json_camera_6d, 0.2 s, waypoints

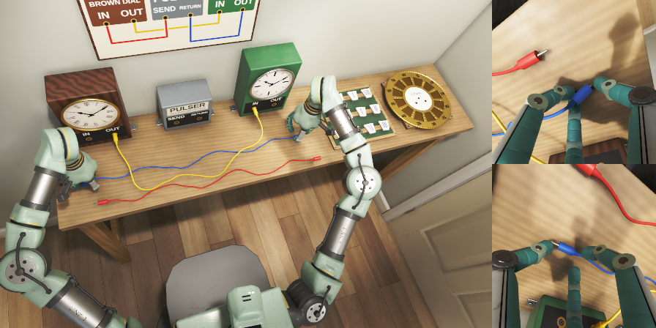R 177 -107 1157, -19 44 88, -93 20 -30, 38, tips 0 -39 147, 18 10 147, -18 11 147. L -464 54 996, -11 42 90, -94 25 -23, 19, tips 0 38 147, 7 -3 147, -6 -3 147. Base. Camera 995, 14 -43 -89
{"right": {"position": [0.177, -0.107, 1.157], "rotation": [0.305, 0.878, -0.370, -0.934, 0.200, -0.296], "gripper": 0.038, "thumb": [0.000, -0.039, 0.147], "index": [0.018, 0.010, 0.147], "middle": [-0.018, 0.011, 0.147]}, "left": {"position": [-0.464, 0.054, 0.996], "rotation": [0.318, 0.875, -0.366, -0.942, 0.246, -0.229], "gripper": 0.019, "thumb": [0.000, 0.038, 0.147], "index": [0.007, -0.003, 0.147], "middle": [-0.006, -0.003, 0.147]}, "base": [0.000, 0.000, 0.000]}

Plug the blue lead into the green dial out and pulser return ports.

{"right": {"position": [0.176, -0.107, 1.157], "rotation": [0.305, 0.877, -0.370, -0.934, 0.200, -0.296], "gripper": 0.038, "thumb": [0.000, -0.040, 0.147], "index": [0.018, 0.010, 0.147], "middle": [-0.018, 0.011, 0.147]}, "left": {"position": [-0.464, 0.055, 0.998], "rotation": [0.317, 0.874, -0.368, -0.943, 0.248, -0.223], "gripper": 0.022, "thumb": [0.000, 0.041, 0.146], "index": [0.007, -0.004, 0.146], "middle": [-0.007, -0.004, 0.147]}, "base": [0.000, 0.000, 0.000]}
